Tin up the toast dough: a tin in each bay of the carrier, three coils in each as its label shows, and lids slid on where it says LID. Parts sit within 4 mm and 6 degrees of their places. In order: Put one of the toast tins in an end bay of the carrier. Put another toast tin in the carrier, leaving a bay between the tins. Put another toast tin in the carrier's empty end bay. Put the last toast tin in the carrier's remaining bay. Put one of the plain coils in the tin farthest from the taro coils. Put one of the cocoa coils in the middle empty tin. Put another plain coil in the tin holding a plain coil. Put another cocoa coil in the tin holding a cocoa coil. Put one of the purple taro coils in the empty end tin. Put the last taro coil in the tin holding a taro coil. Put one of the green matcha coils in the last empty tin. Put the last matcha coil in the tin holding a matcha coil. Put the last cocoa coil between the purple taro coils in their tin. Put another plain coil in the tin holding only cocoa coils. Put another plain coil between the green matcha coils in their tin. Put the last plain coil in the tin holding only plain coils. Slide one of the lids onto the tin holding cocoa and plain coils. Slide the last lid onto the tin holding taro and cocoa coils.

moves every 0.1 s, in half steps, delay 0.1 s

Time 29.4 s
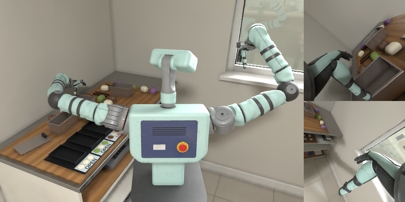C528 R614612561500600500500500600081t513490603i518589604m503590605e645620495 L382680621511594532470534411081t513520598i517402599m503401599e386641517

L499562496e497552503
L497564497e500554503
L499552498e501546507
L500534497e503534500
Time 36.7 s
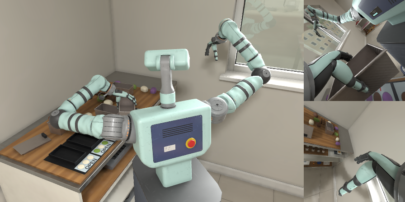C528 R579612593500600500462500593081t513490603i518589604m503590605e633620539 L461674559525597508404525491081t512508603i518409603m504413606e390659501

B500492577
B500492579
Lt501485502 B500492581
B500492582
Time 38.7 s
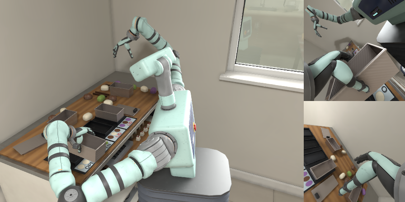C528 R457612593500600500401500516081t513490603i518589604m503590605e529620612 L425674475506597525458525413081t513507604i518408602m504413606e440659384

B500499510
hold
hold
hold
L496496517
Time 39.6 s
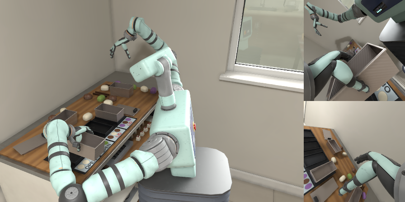C528 R455612592500600500401500513081t513490603i518589604m503590605e524620613 L423674480507597524460525412081t513507604i518408602m504413606e438659388

L473500587502502499500t497486501m500513501
L471502589
L470506587500500500500
L471510586499502498500
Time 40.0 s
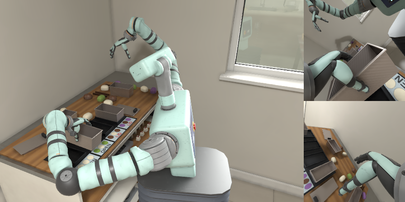C528 R455612592500600500401500513081t513490603i518589604m503590605e524620613 L416675500509597524459526413081t512507604i518408602m504413606e430660408

L471514586
L475522578
L479528564502500499500
L486530542
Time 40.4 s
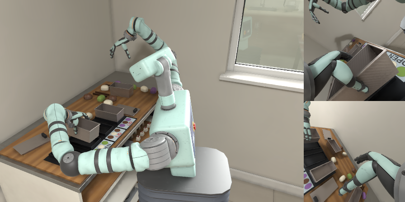C528 R455612592500600500401500513081t513490603i518589604m503590605e525620613 L409680519511597523458525413081t512507604i518408602m504413606e428660428

L493530519501500502500
L498516507
hold
Lt500487501i499521504
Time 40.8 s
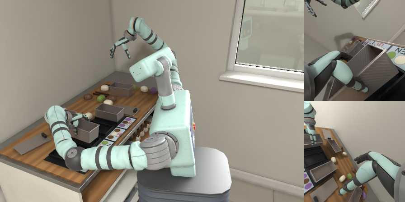C528 R455612592500600500401500513081t513490603i518589604m503590605e524620613 L407686525512597523457526413081t511507604i518408602m504413606e429662436

hold
hold
hold
L503496495
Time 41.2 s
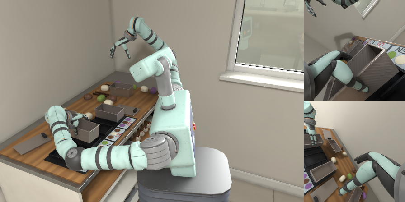C528 R455612592500600500401500513081t513490603i518589604m503590605e524620613 L407686525511597523457526413081t512507604i518408602m503413606e429662436

L502496493
hold
hold
hold
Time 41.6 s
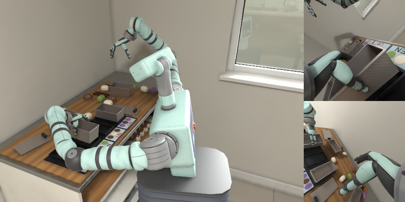C528 R455612592500600500401500513081t513490603i518589604m503590605e524620613 L407686525511597523457526413081t513508604i518408602m503413606e429663436

L503508497
L503520497499502498500
L504518499
L507512499500500497500
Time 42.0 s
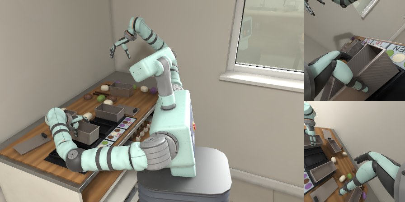C528 R455612592500600500401500513081t513490603i518589604m503590605e524620613 L407689525512597523457526414081t513508604i518408602m503413606e429664436

L510506499
L510502499503500497500
L506502498505500496500
L502504496505500496500
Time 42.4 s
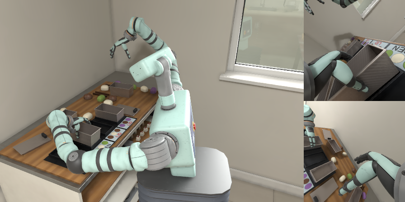C528 R455612592500600500401500513081t513490603i518589604m503590605e524620613 L408691525514596524458528414081t512508604i517409602m503413606e429666436

L500506494503500495500
L500508494503500495500
L499510496505500496500
L498514494505500496500
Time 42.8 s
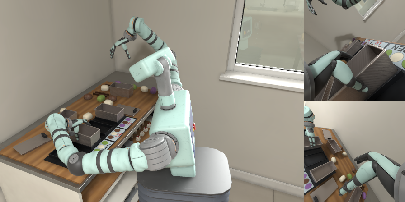C528 R455612592500600500401500513081t513490603i518589604m503590605e525620613 L408694525518595526459532415081t512508604i517408602m503413606e430668436

hold
L502500496502500499500t498486501i500522504m501514501
hold
hold
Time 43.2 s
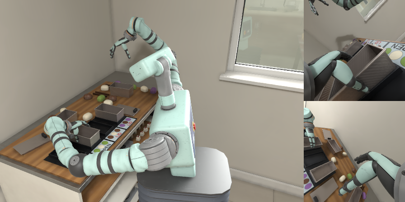C528 R455612592500600500401500513081t513490603i518589604m503590605e525620613 L407696524520594528460534415081t512508604i517408602m503413606e431670436

Rt500499500i500501500
Rt500494498i500507497m500504498
Rt499487493i500513492m500511493
Rt500483489i500518487m500517489
Rt499485488i500515489m500516488
Ri500511491m500511492
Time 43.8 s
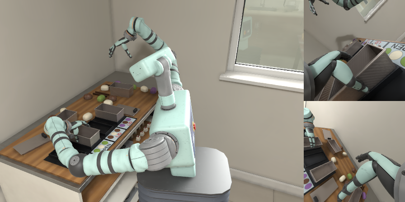C528 R455612592500600500401500513081t512478598i518600599m503599599e524620613 L407696524520594528460534415081t512507604i517408602m503413606e431670436

Rt499496495i500505495m500506495
Rt501498498
Rm500501499
Lt499494501i500511503m500507501
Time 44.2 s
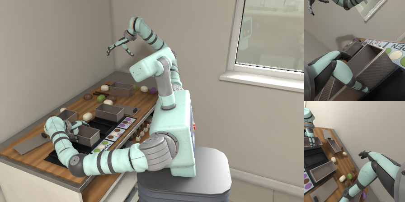C528 R455612592500600500401500513081t512469589i518610590m503611591e524620613 L407696524520594528460534415081t512507604i517408602m503413606e431670436

L503496497t501500500i500500501m500500501
Lt500501500i500499500m500499500
L502494499t500501500i500500499m500499499
L502484499t500502500i500500499m500499499
L503468497t500501500i500498498m500498498
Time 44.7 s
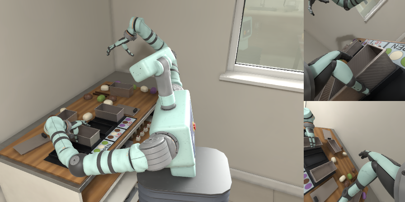C528 R455612592500600500401500513081t513469589i518610590m503611591e524620613 L407695525520594528460534415081t512511603i517406602m503410606e430670436

L503448497t500508497i500490492m500491494
L503432497500498500500t497512493i500491493m500490493e490458498
L503426497500496500500t500510493m500493496
L503432497498494501500t499503497i500499499
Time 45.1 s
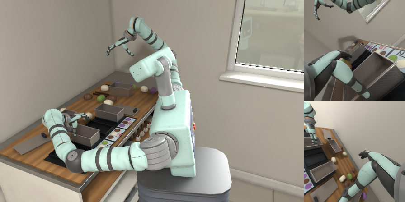C528 R455612592500600500401500513081t513469589i518610590m503611591e525620613 L407683524519594528460534415081t511521599i517400597m503402600e429664435

L503446492498490501500t501499501i500501502
L503464479498484501500t501498501i500503502
L503474463497478503500t502499500i500503502
L504478449496470501500
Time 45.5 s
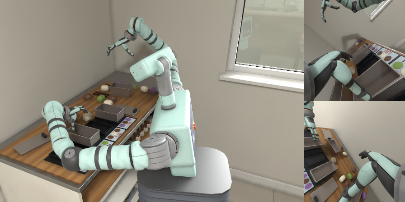C528 R455613592500600500401500513081t513469589i518610590m503611591e525620613 L407674522515595528469532410081t512521598i517401598m503400600e427658431

L505482442496466501500t501499500
L506486437494464502500
L505486435493464501500
L503488434494464500500
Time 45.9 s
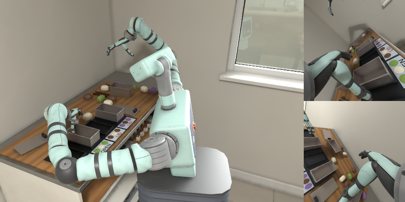C528 R455612592500600500401500513081t513469589i518610590m503611591e525620613 L408670509506596527493527404081t513520598i517402599m503401600e428655413

L502490435494464500500
L503492434493464501500
L503492434492464499500
L503492434493464498500
